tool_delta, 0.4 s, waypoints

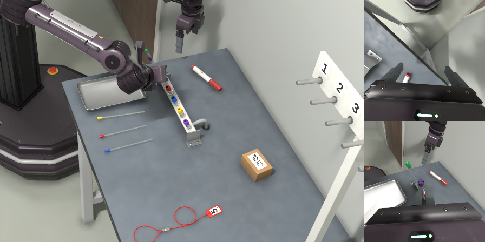R 46 1270 1329, 36 56 74, 91 -37 -17, 5. L 142 1345 1576, 0 100 0, 47 0 88, 110. Camera 1409, 7 74 67, 100 -9 0

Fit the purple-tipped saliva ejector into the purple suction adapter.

R507500491499501501495 L500500500500500500500
